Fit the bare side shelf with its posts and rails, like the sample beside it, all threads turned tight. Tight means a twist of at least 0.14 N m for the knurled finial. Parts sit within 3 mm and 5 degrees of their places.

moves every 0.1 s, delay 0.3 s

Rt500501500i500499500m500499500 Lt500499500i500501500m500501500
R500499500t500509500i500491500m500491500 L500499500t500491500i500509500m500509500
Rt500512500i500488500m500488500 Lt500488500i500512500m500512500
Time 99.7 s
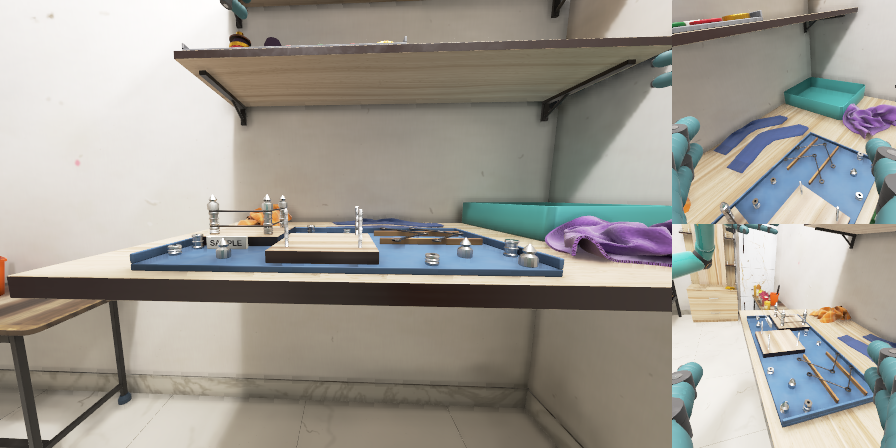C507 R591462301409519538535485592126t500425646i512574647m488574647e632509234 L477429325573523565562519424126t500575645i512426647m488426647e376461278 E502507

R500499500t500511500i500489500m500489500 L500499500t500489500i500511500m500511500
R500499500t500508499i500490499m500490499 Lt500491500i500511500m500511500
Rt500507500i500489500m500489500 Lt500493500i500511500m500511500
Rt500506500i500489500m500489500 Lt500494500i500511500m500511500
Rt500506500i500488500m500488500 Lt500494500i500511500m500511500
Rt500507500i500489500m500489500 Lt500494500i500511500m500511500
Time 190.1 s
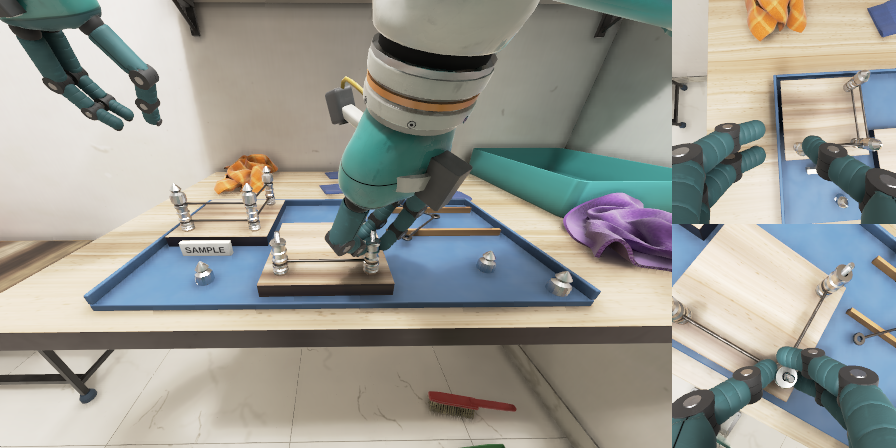C527 R509532303495589545581477555006t500486645i512503645m488514646e584479296 L434501331505589545599500489029t500523645i512477647m488478646e371454261 E499528

R500499500t500496500i500505500m500504500
R500494500t500492500i500515501m500508500
R500488500t500495500i500514501m500505500
R500483501i500512501
R501479502499500500500t500499500i500507501
R504473505493499499500
R509469511488499498500
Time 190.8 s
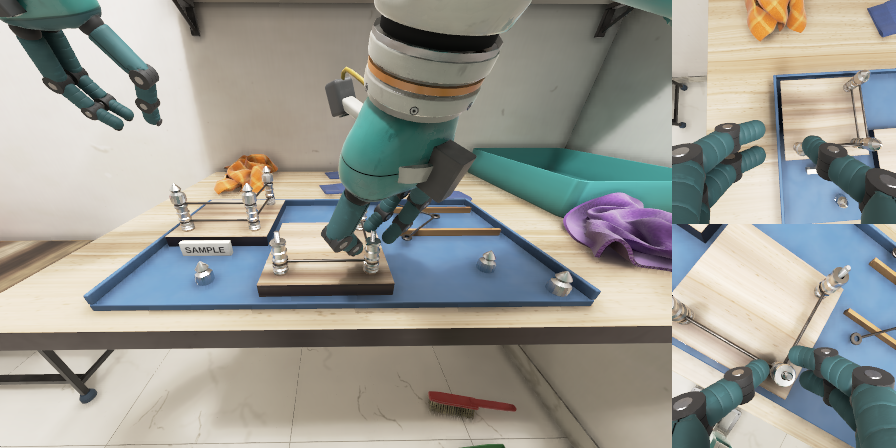C527 R509530303495589545580477555022t500478645i512514645m488521646e584478296 L434501331505589545599500489029t500523645i512477647m488478646e371454261 E499528

R517471520486499498500
R524476527486498498500
R524484527488498499500
R520490523492499499500
R512496513496500499500
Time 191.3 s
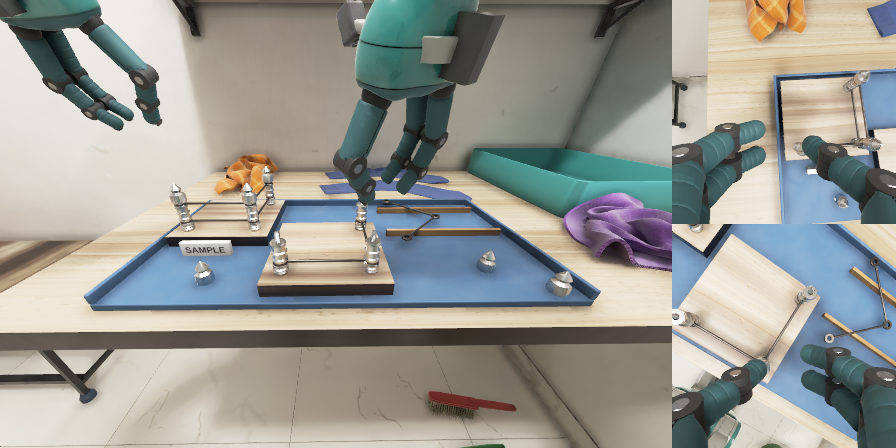C527 R513516308497595531579484559027t500478645i512521646m488521646e589467295 L434501331505589545599500489029t500523645i512477647m488478646e371454261 E499528

hold
hold
hold
Rt500497501i500503501m500503501
Rt500485504i500515504m500515504
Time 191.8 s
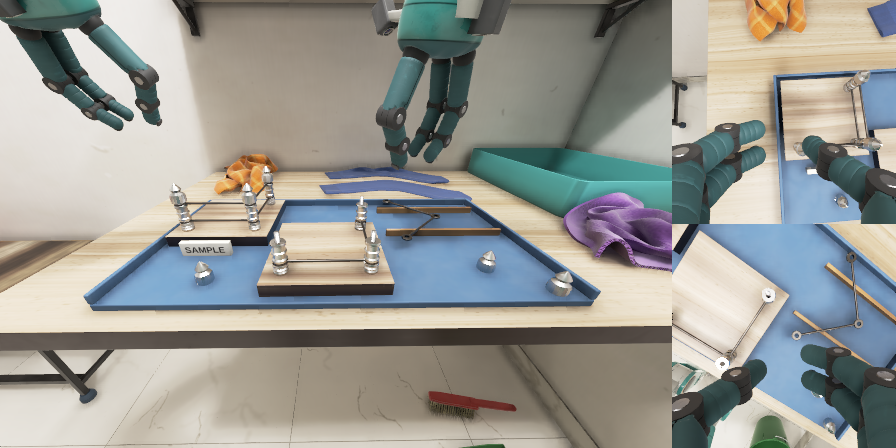C527 R521511317497598518578491562027t500478645i512521646m488521646e596464292 L434501331505589545599500489029t500523645i512477647m488478646e371454261 E499528

Rt500467504i500531504m500531504
Rt500455500i500545500m500545500
Rt500462496
Rt500477496i500525496m500525496
Rt500490497i500512497m500512497
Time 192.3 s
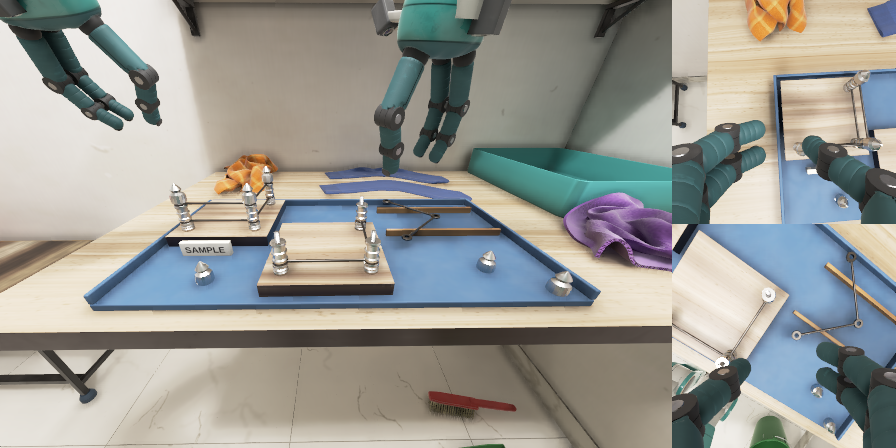C527 R521511317498598519578490562067t500457650i512541651m488541651e596464292 L434501331505589545599500489029t500523645i512477647m488478646e371454261 E499528

Rt500495499
Rt500498499
R502500502500501500500t500508500i500492500m500493500
R506501506499503500500t500512500i500489500m500488500
R508501509499504500500t500512500i500489500
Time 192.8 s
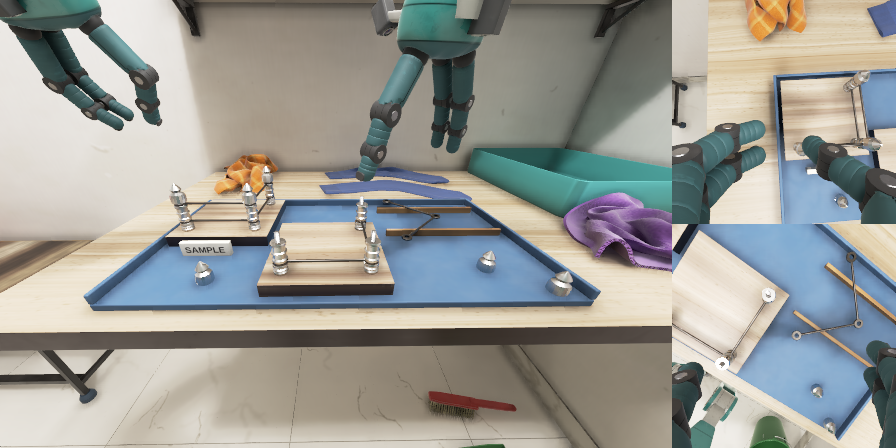C527 R521511317498598519578490562126t500425646i512573647m488573647e596464292 L434501331505589545599500489029t500523645i512477647m488478646e371454261 E499528

R508501509499504500500t500509499i500490499m500490499
R508501509498505501500t500507499i500490499m500490499
R509501509498505501500t500506500i500490500m500490500
R510501511499505500500t500506500i500489500m500489500
R511502512499506500500t500507500i500488497m500488497
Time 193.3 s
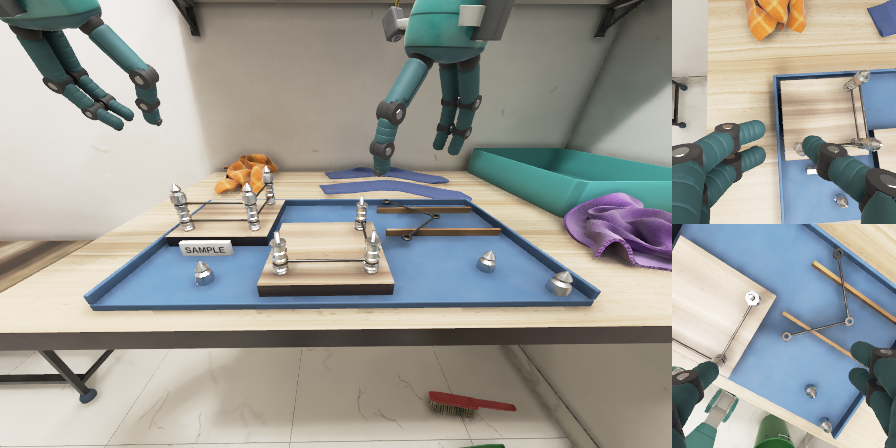C527 R525511320498599517582491557103t500439646i512559647m488559647e597464292 L434501331505589545599500489029t500523645i512477647m488478646e371454261 E499528

R512503513498507500500t500507500i500489495m500489495
R513503514498507500500t500508500i500487488m500487488
R512503514498506500500t500508498i500487486m500487486
R512503513498507501500t500509495i500489489m500489489
R512504512498508501500t500509491i500490494m500490494
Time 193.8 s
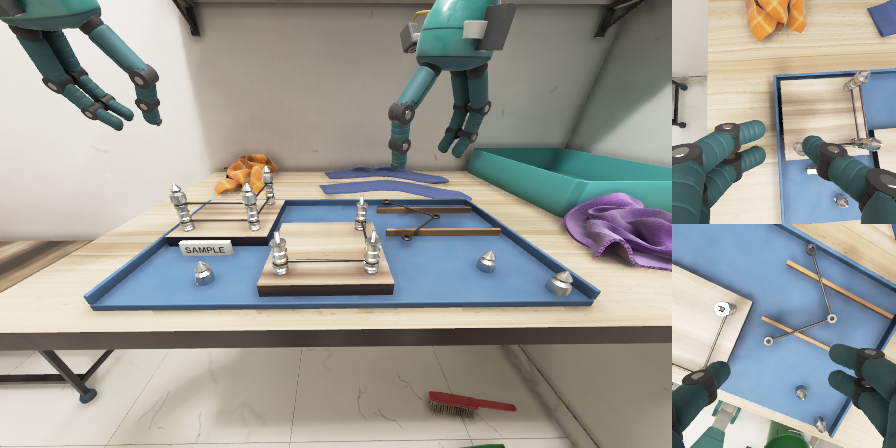C527 R530512327499599514588494547076t500449646i512541643m488541643e599464290 L434501331505589545599500489029t500523645i512477647m488478646e371454261 E499528

R511506512498508500500t500510488i500491498m500491498
R511508512498508500500t500511489i500495500m500495500
R511508512498508500500t500510492i500495500m500495500
R511509512498508500500t500508496i500496500m500496500
R509510510498508501500t500506499m500496500
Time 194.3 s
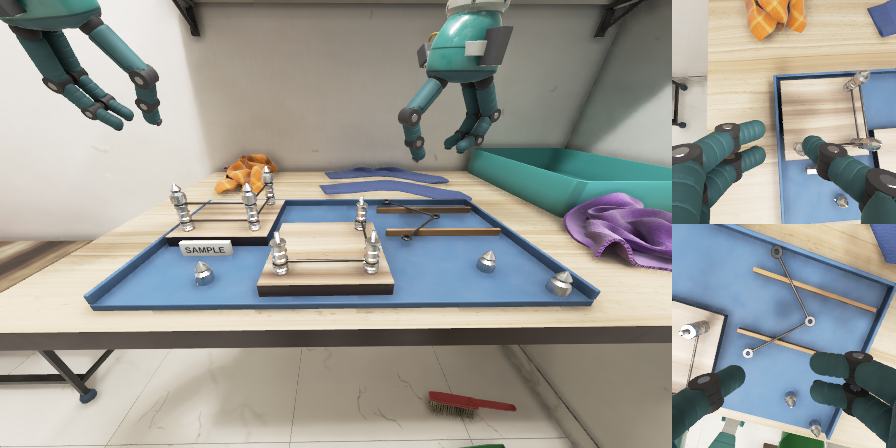C527 R537515334500600510594496535044t500464635i512525630m488525631e600465290 L434501331505589545599500489029t500523645i512477647m488478646e371454261 E499528

R507511508498508501500t500505500
R505511507498507500500i500500499m500500499
R505513506498507500500t500504499i500499499m500499499
R505513505498508500500t500503500i500499500m500499500
R505512505499508500500t500501499
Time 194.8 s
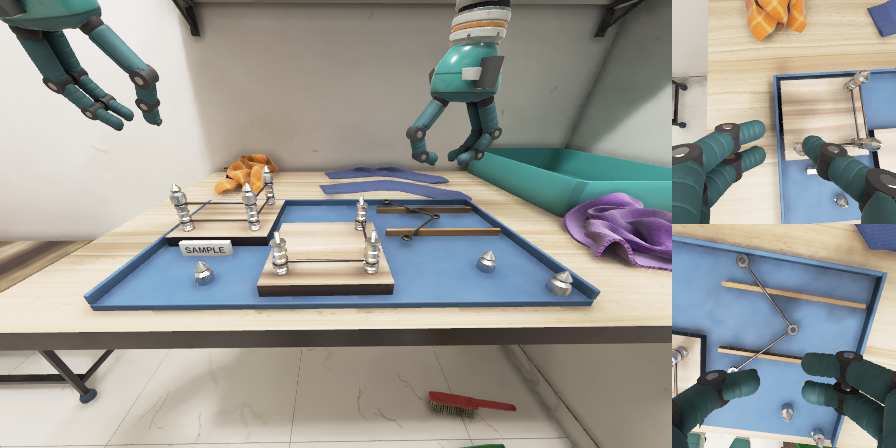C527 R542520339500600505598499520028t500475630i512520630m488520631e600468290 L434501331505589545599500489029t500523645i512477647m488478646e371454261 E499528

R503511504499506500500t500502499i500498500m500497500
R502510502499504501500t500501500i500500501m500499500
R501509501499504501500m500501501
R501509501499504500500t500501501
R500509501499503500500
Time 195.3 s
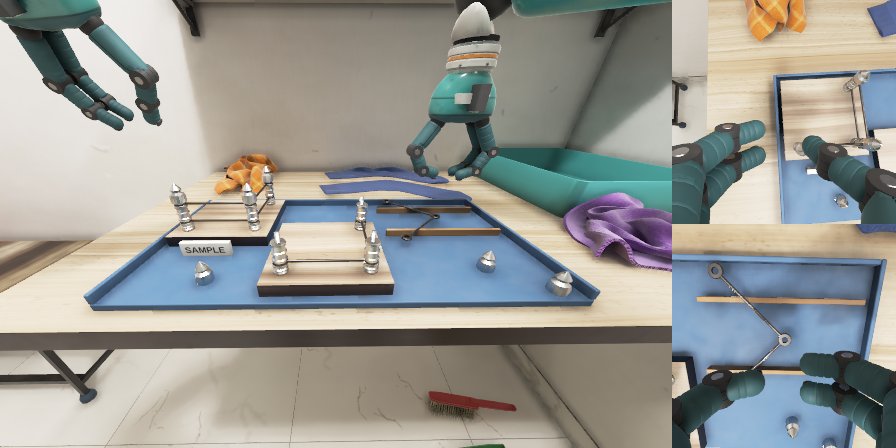C527 R544527342500600502600499507023t500478628i512519630m488518630e599471290 L434501331505589545599500489029t500523645i512477647m488478646e371454261 E499528

R500508501499503500500m500501500
R500506500
R500504500
R500503500
R500503500
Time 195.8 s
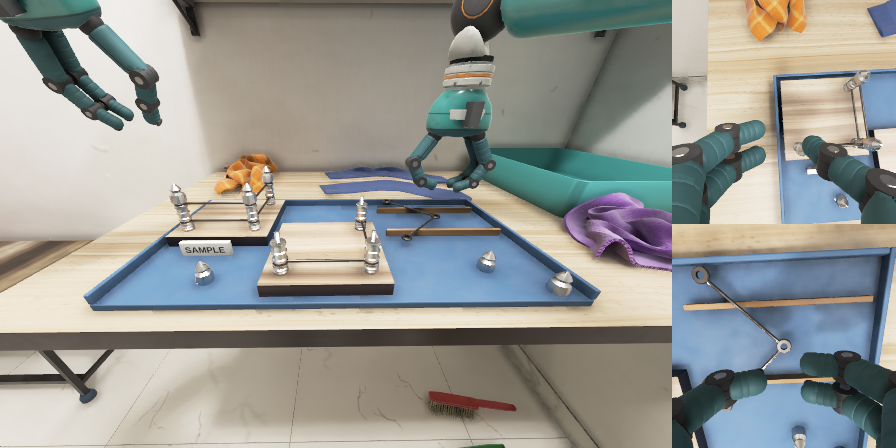C527 R544531342500600500600500501023t500479629i512519631m488519631e598473290 L434501331505589545599500489029t500523645i512477647m488478646e371454261 E499528

R500504500
hold
hold
R500500500
hold
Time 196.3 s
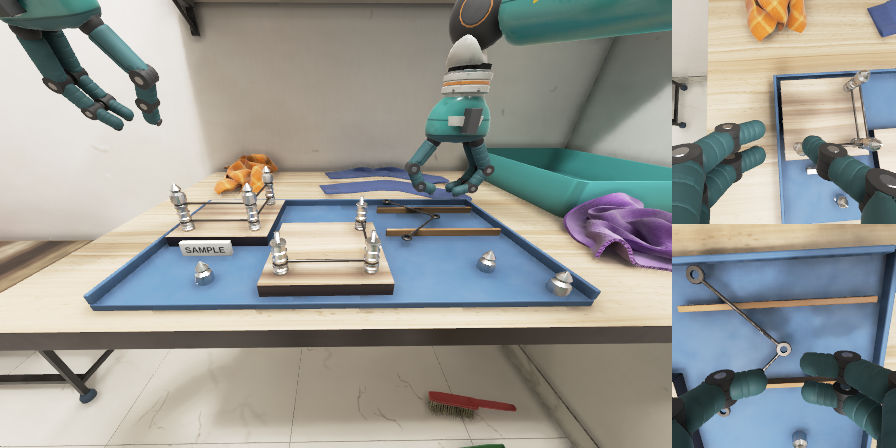C527 R544533342500600500600500501023t500479629i512519631m488520631e598474290 L434501331505589545599500489029t500523645i512477647m488478646e371454261 E499528

hold
R499511500
R499522501
R499523501
R500516501
R500512500
R500509500
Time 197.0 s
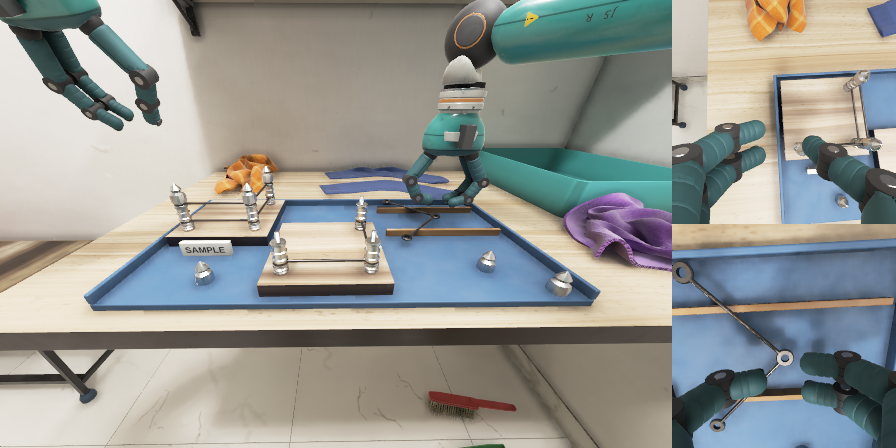C527 R544539342500600500600500501023t500479630i512519631m488520631e598477290 L434501331505589545599500489029t500523645i512477647m488478646e371454261 E499528

R500505500
R500502500
hold
hold
Rt500504500i500495500m500495500
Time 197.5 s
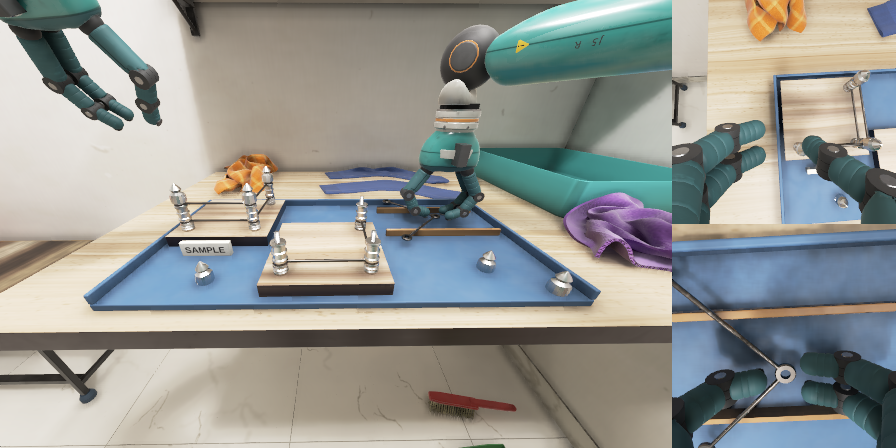C527 R544544342500600500600500501023t500479629i512519631m488520631e597480290 L434501331505589545599500489029t500523645i512477647m488478646e371454261 E499528

Rt500505500
Ri500495500m500495500
Rt500503500i500494500m500495500
Rt500503500i500495500m500495500
Rt500503500i500494500m500495500
Rt500504500i500494500m500495500
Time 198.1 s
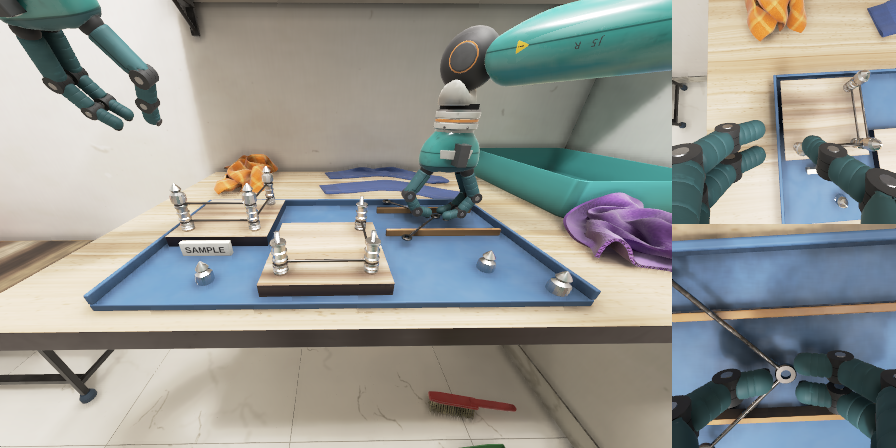C527 R544544342500600500600500501014t500484629i512514631m488515631e597480290 L434501331505589545599500489029t500523645i512477647m488478646e371454261 E499528

Rt500504500i500494500m500495500
Rt500501500m500494500
Ri500498498m500498498
Rt500503497i500496497m500497497
Rt500506496i500495496m500495496
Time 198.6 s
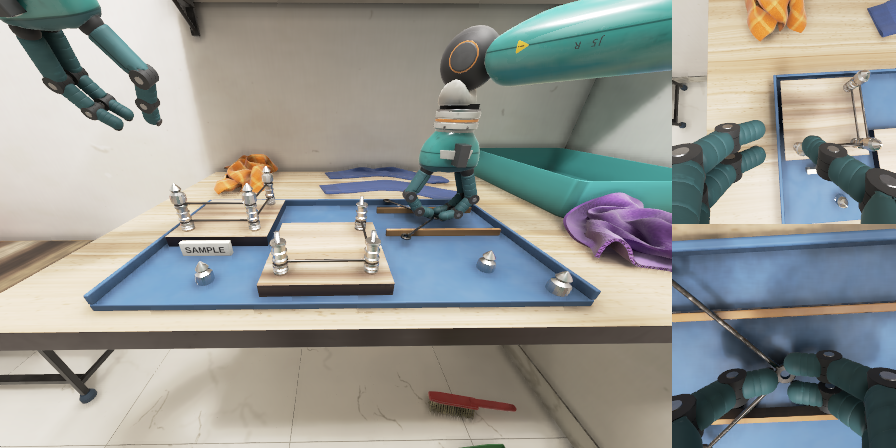C527 R544544342500600500600500501005t500487630i512508632m488509632e597480290 L434501331505589545599500489029t500523645i512477647m488478646e371454261 E499528

R500499500t500507495i500494496
R500495500t500508496i500493496m500494497
R500488500
R500481500
R499477500
